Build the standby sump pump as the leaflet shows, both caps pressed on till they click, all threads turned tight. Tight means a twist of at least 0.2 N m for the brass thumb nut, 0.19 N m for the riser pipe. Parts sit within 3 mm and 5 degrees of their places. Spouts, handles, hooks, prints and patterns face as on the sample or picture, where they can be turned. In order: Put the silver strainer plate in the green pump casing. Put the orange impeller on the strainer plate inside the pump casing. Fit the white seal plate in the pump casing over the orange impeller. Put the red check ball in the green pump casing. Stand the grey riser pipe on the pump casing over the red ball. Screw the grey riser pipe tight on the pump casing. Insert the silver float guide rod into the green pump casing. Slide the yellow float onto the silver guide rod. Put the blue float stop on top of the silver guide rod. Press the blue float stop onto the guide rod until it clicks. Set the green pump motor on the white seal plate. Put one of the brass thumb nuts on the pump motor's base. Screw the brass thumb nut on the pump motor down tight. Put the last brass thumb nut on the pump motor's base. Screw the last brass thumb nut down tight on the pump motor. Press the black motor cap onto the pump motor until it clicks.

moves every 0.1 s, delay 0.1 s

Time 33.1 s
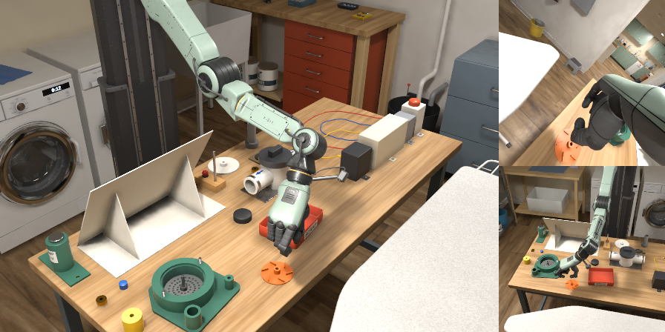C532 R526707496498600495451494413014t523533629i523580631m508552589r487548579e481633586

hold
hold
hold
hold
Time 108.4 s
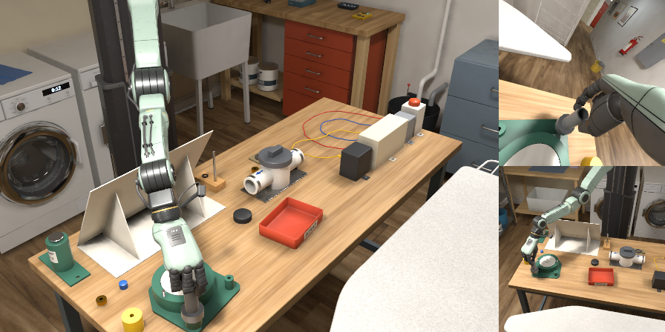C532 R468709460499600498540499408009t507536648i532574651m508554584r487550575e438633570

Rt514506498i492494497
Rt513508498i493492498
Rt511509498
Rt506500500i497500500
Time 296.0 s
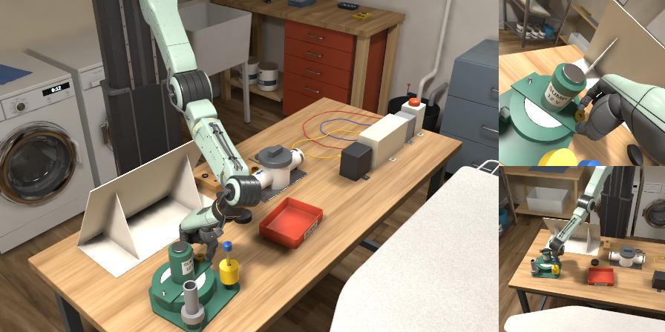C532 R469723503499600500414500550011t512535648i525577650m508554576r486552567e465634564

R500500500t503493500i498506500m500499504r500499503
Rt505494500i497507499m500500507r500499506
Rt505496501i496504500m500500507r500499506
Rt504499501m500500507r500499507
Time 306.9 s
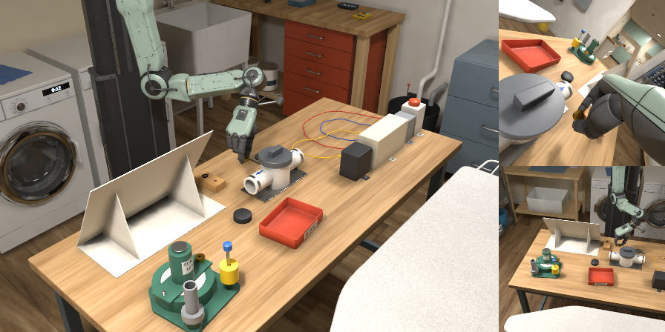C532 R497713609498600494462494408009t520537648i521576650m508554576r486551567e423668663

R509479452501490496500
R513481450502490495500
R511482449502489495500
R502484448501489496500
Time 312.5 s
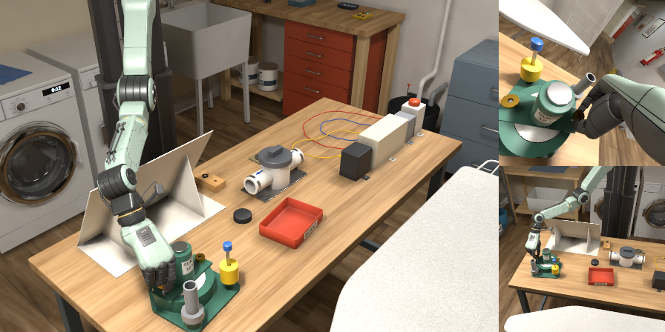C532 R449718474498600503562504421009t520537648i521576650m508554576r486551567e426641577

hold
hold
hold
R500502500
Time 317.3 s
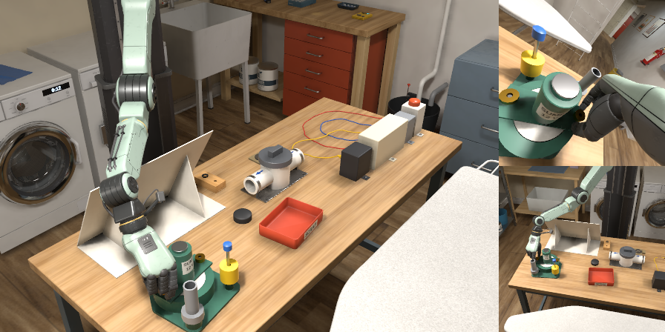C532 R449722474498600503562504421017t520531649i520582649m508552584r486549575e426640575

Rm500499504
hold
Rm500501502r500500501
Rm500501502
Rt500501500i500497500
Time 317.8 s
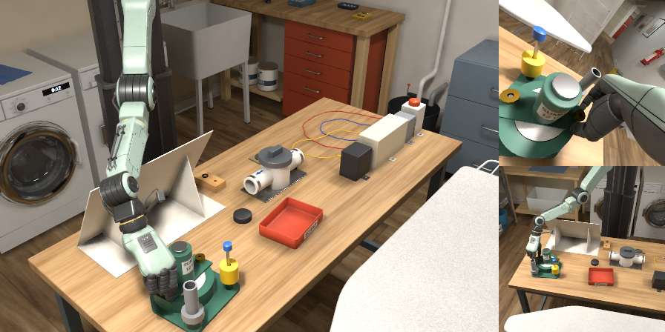C532 R449722474498600503562504421017t520531649i520583650m508552589r486549580e426640576

Rt500504500i500494500
Rt500505500i500493500
Ri501493500
Rt500504500i500498499
Rt500504500i500499499
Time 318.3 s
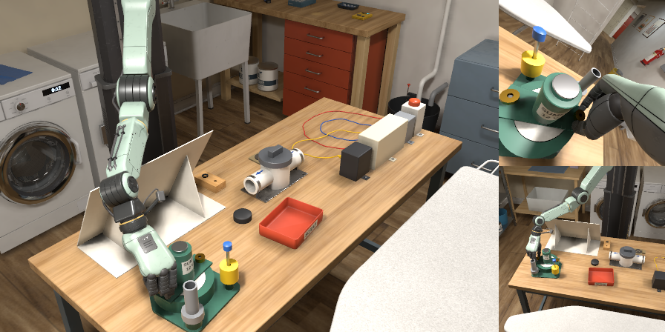C532 R449722474498600503562504421010t520535649i521577651m508552589r486549580e426640576

Rt500501500i501494499
Rt500504499i501489498m500500498r500500498
Rt501506498i502487497m500500496r500500496
hold
Rm500500496r500500496
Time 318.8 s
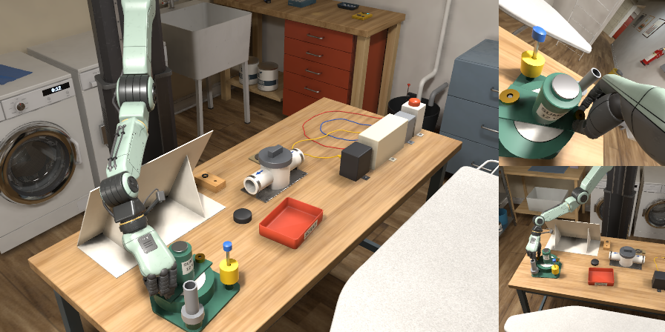C532 R449722474498600503562504421009t520536649i521576650m508552586r486549576e426640575

Ri501490497m500500496r500500497
Rm500500496r500500497
Rm500500496r500501497
hold
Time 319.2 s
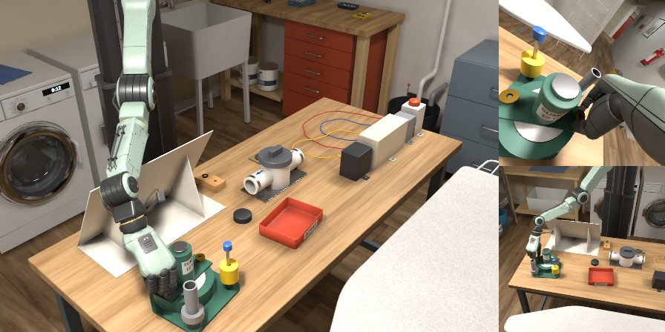C532 R449722474498600503562504421009t520536648i521576650m509552582r486549573e426640575

Rm500500496r500501497
hold
Rm500501497r500501497
hold
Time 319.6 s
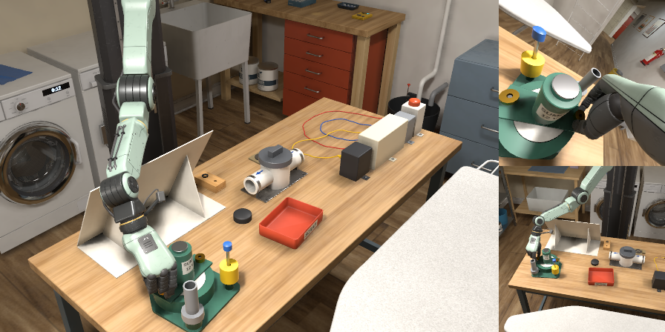C532 R449722474498600503562504421009t520536648i521576650m509553578r486550570e426640575

hold
Rm500501499r500501499
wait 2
Rt501505499i501495499m500500501r500499501
Rt500497500i500503500m500499503r500499503
Rt499495500i501505500m500499504
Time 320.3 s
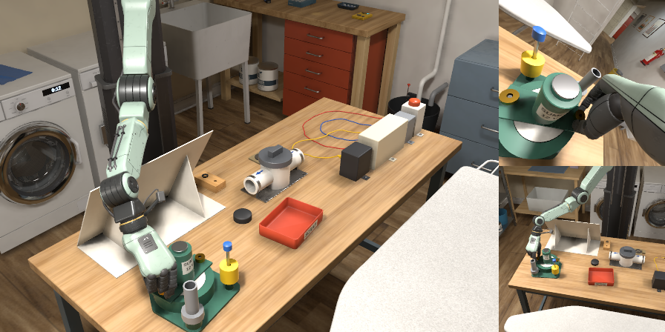C532 R449722474498600503562504421011t520536648i521577651m509554577r486551569e426640576

Rt493496500i506503500r500499503
Rt487501500i512498500m500500503r500499503
Rt484507500i516493500
Rt488509500i512491500m500500502r500500502
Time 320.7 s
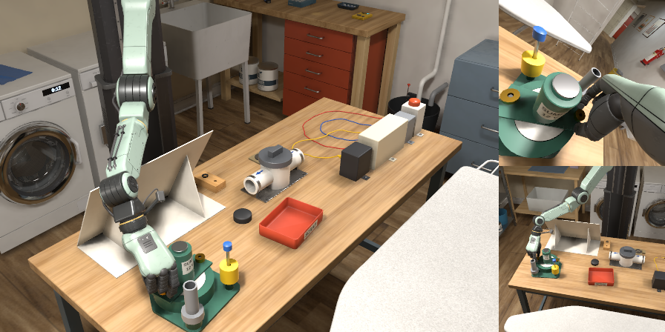C532 R449722474498600503562504421010t505536649i535576651m509553581r486550573e426640576

Rt495509500i504491499m500500502
Rt503510499i497491498r500500501
Rt507510499i494490498r500500501
Rt508506500i495493499m500500501
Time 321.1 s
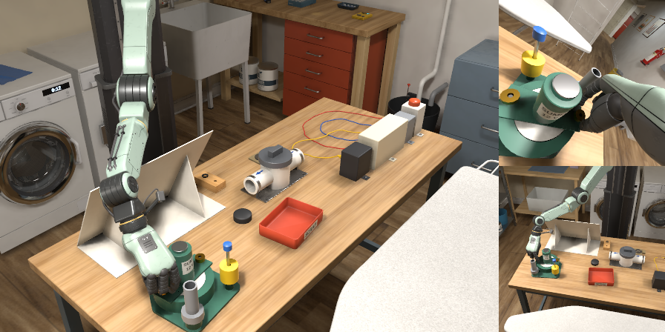C532 R449722474498600503562504421000t504544648i536569650m509553583r486550574e426640576

Rt508503500i496494498r500500501
Ri495495498
Rt509503499i494495497m500500501
Rt510503498i493495497
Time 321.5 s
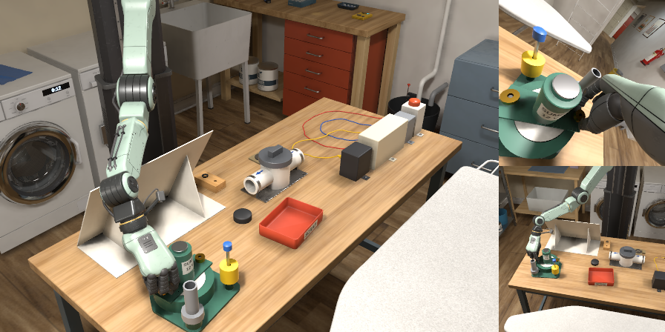C532 R449722474498600503562504421001t507542649i533572651m509553584r486550575e426640576

Rt511504498i493495497
Rt511505498i493494497
Rt510506498i494493498
Rt509507498i496492498r500500501
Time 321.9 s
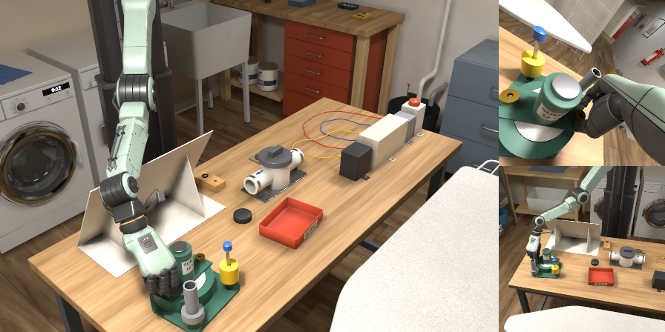C532 R449722474498600503562504421008t516537649i524576650m509553584r486550575e426640575

Rt504499500i497500500
Rt502496500i499503500
Rt500495500i500504500
Rt497496500i504502500
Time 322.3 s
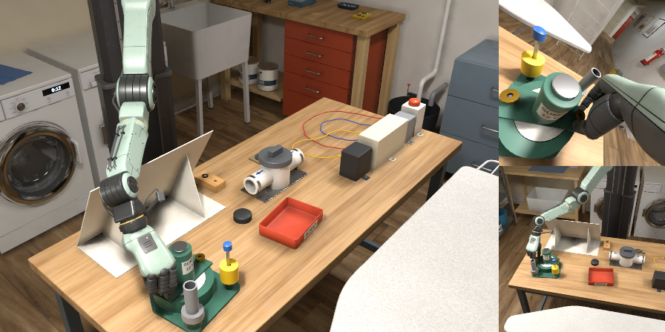C532 R449722474498600503562504421014t519533649i521580651m509553584r486550576e426640576

Rt490500500i510499500
Rt484505500i514495500
Rt484509500i514492500
Rt492509499i508492499
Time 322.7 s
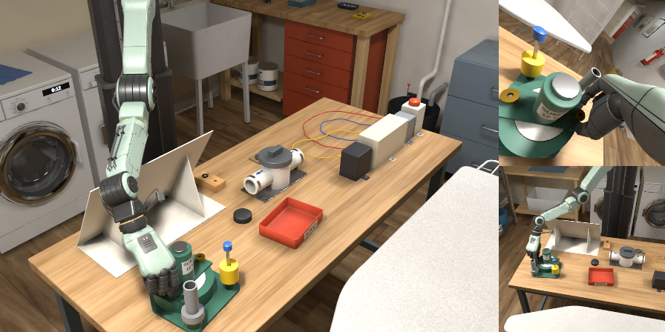C532 R449722474498600503562504421007t502537649i537574651m509553584r486550576e426640576

Rt501510499i500491498
Rt507510499i495490498
Rt508509499i494491498
Rt507504500i495493498
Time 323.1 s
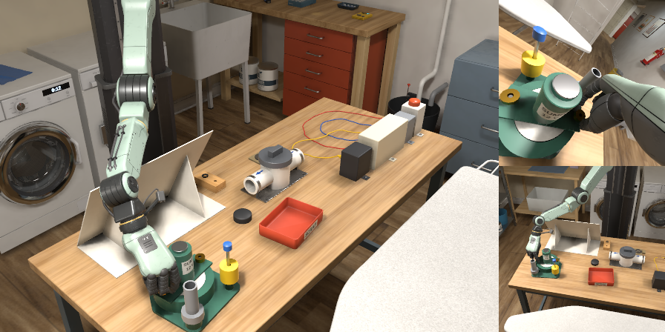C532 R449722474498600503562504421000t505544648i535570651m509553584r486550576e426640576

Rt508504500i495494498
Rt509503500i495495498
Rt511503499i494495498
Rt512503498i493495497
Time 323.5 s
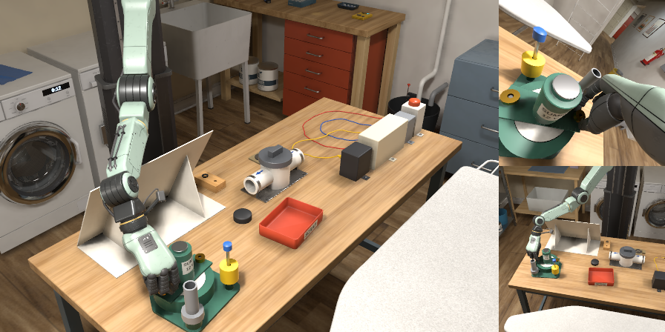C532 R449722474498600503562504421004t508540649i531573651m509553584r486550576e426640576

Rt512504498i492494497
Rt511506498i493493497
Rt510508498i495492497
Ri497491498
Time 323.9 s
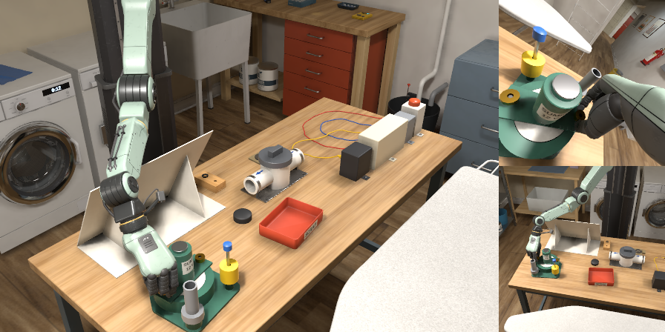C532 R449722474498600503562504421009t516536649i523577651m509553584r486550576e426640576

Rt503498500i498501500
Rt501495500i499504500
Rt499495500i502503500
Rt493498500i508501500
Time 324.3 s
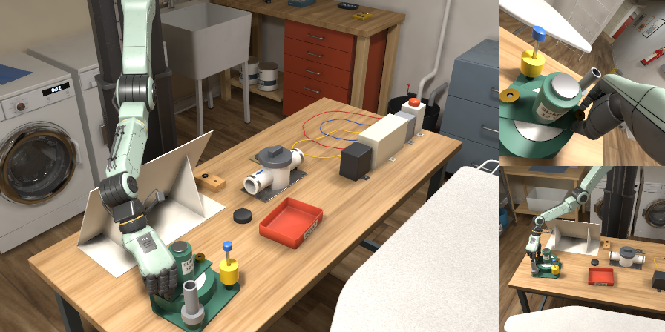C532 R449722474498600503562504421016t518532649i522580651m509553584r486550576e426640576

Rt486503500i513496500
Rt484508499i515492499
Rt489509499i510491499
Rt497509500i503492499
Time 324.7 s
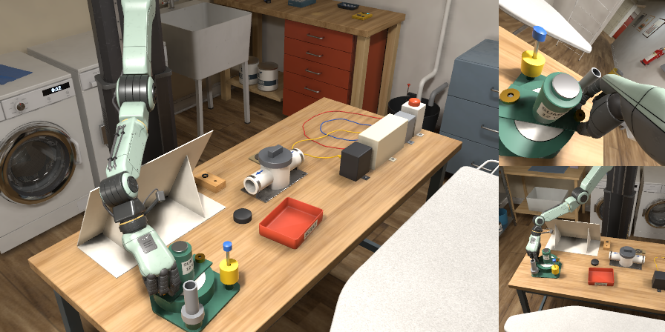C532 R449722474498600503562504421006t503538648i537573650m509553584r486550576e426640576

Rt505510500i497491499
Rt508510499i494490498
Rt508505500i495493498
Rt508504500i495494498
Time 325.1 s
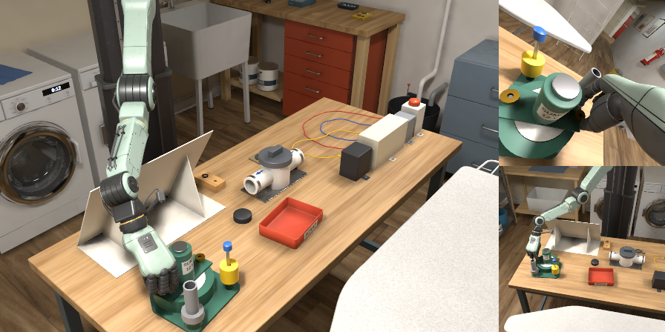C532 R449722474498600503562504421000t504543648i536570651m509553584r486550576e426640576

Rt509504500i495494498
Rt510504499i494494498
Rt511504498i493494497
Rt512505498i493494497
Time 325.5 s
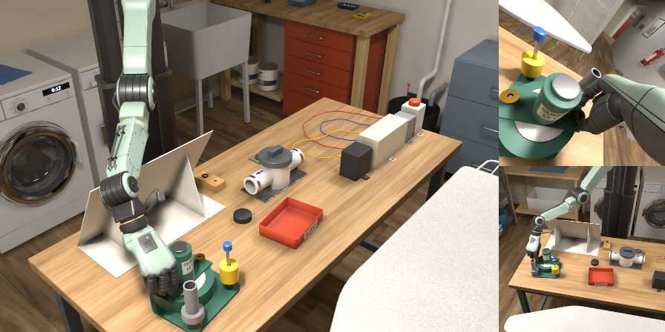C532 R449722474498600503562504421006t510539649i530574651m509553584r486550576e426640576

Rt511506498i493493497
Rt510507497i494492497
Ri495491497
Rt503498500i497501500
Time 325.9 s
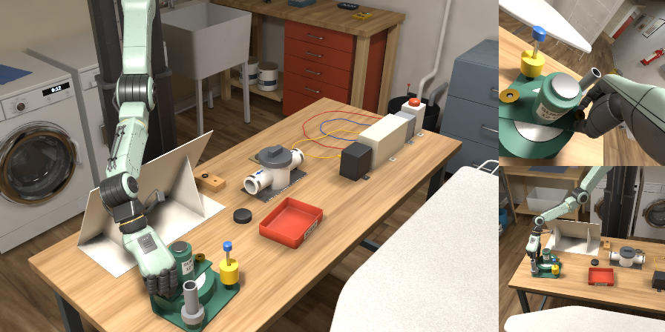C532 R449723474498600503562504421009t519537648i522576651m509553584r486550576e426640575

Rt501495500i499503500
Rt500495500i501504500
Rt495497500i505502500
Rt488501500i511498500
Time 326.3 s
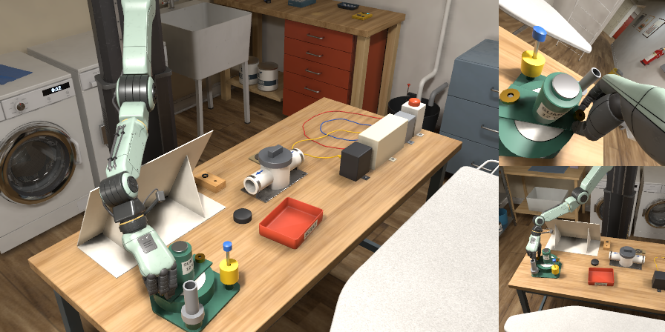C532 R449722474498600503562504421015t519532648i522580651m509553584r486550576e426640576

Rt484506500i515494500
Rt486509500i513492500
Rt494509500i506492499
Rt502510499i499491498
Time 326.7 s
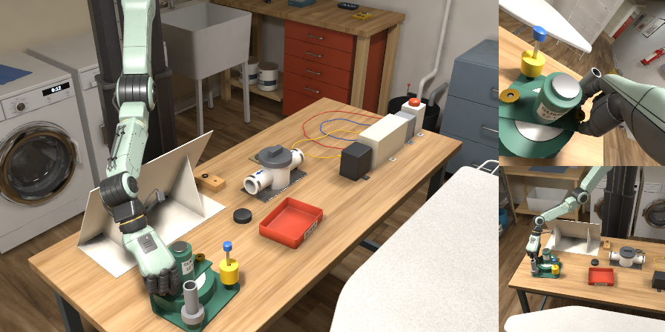C532 R449722474498600503562504421004t502539649i538572651m509553584r486550576e426640576

Rt507510499i494490498
Rt509506500
Ri495494498
Rt508503500i496495498
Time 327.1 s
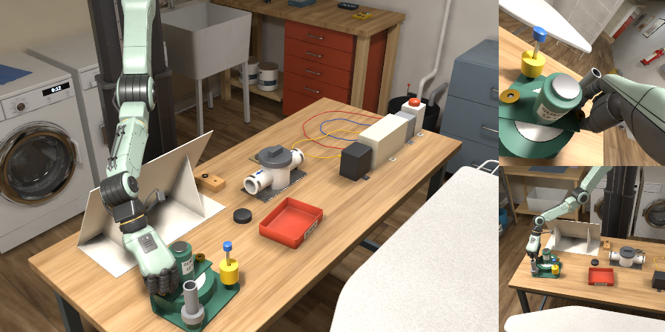C532 R449722474498600503562504421000t506543649i535570651m509553584r486550576e426640576

Rt509503499i495495498
Rt510503498i494495497
Rt511503498i493495497
Rt511505498i492494497
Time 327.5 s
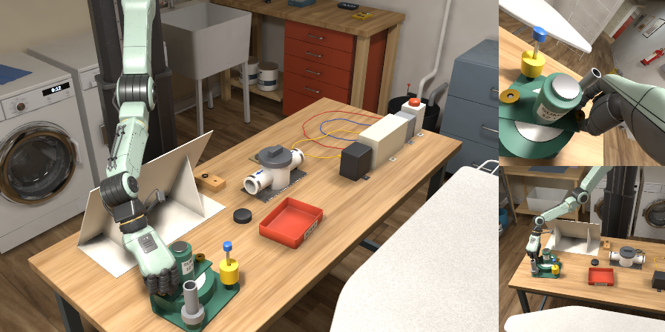C532 R449722474498600503562504421005t510539648i530574651m509553584r486550576e426640576

Rt511506498i493493498
Rt510507498i495492498
Rt505499500i497500500
Rt502497500i498502500
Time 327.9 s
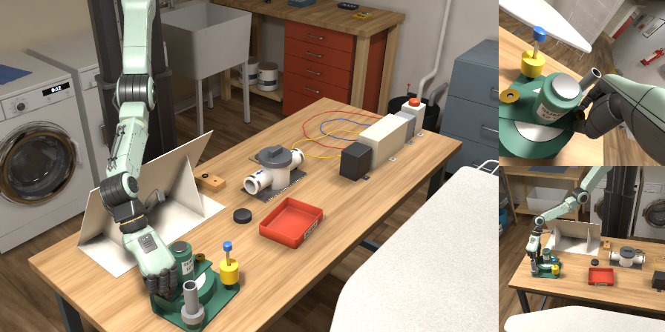C532 R449722474498600503562504421010t519536649i521577651m509553584r486550576e426640576

Rt500495500i499504500
Rt497496500i502503500
Rt491499500i509500500
Rt485504500i514495500
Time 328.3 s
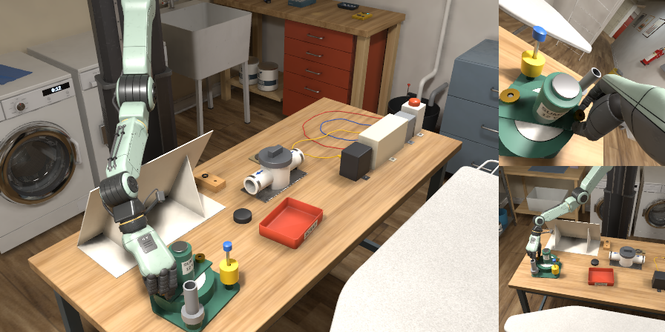C532 R449722474498600503562504421015t514532649i526580651m509553584r486550576e426640576

Rt484508500i515492500
Rt490509500i509492499
Rt499510499i501492498
Rt506510499i496491498
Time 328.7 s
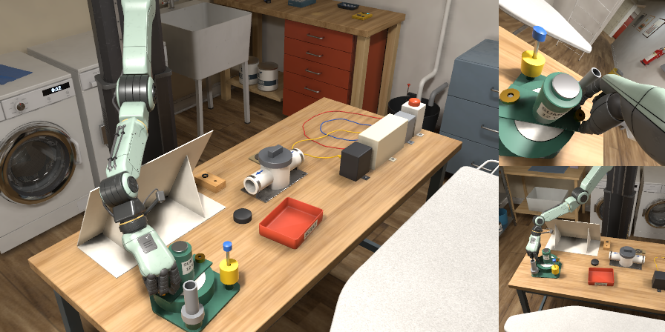C532 R449722474498600503562504421002t501541649i538571650m509553584r486550576e426640576

Rt508510499i494490498
Rt508504500i496493499
Ri496494498
Rt509503499i495495497
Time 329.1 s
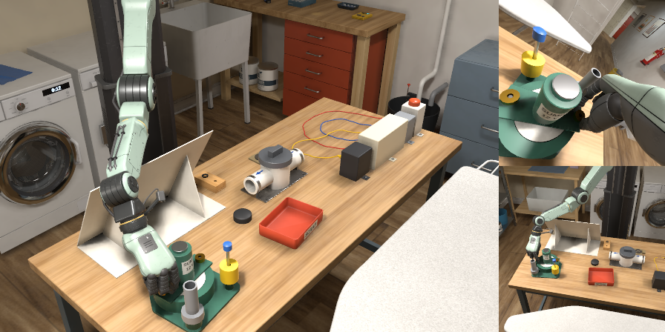C532 R449722474498600503562504421000t505543649i535570651m509553584r486550576e426640576

Rt510503499i494495497
Rt511503498i492495497
Rt512504498i492494497
Rt512505498i493493497
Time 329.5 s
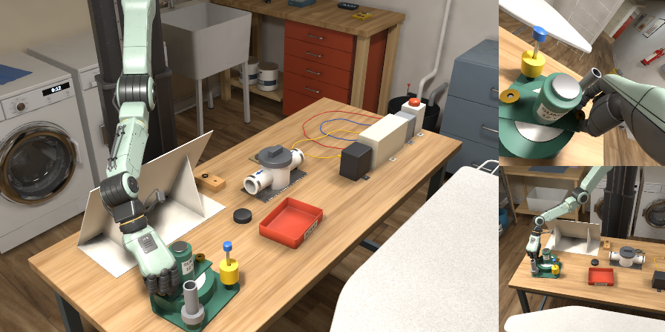C532 R449722474498600503562504421008t512537648i526576651m509553584r486550576e426640576

Rt511507498i495492498
Rt509508498i497491498
Rt503498500i497501500
Rt501495500i499503500
